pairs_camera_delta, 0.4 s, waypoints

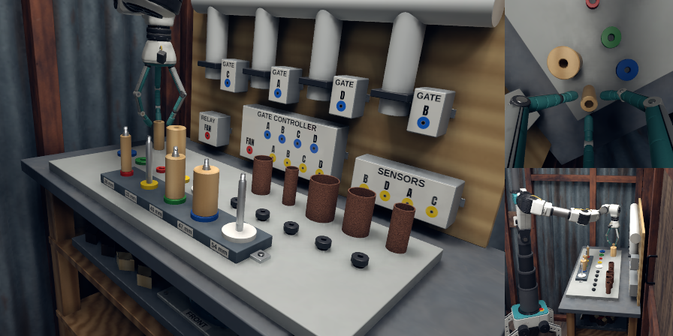R -245 -124 1058, -7 94 32, -97 -14 20, 42, tips 0 -27 199, 24 14 199, -24 13 199. Base. Camera 1196, 7 -94 -32

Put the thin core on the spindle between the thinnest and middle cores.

position x=-1 y=+8 z=+3 rotation rx=+0.1 ry=+0.2 rz=+0.1 grip=-2 thumb thumb_x=+0 thumb_y=+2 thumb_z=+0 index index_x=-2 index_y=-2 index_z=+0 middle middle_x=+2 middle_y=-1 middle_z=+0 | base forward=+0 left=+0 turn_left=+0.0
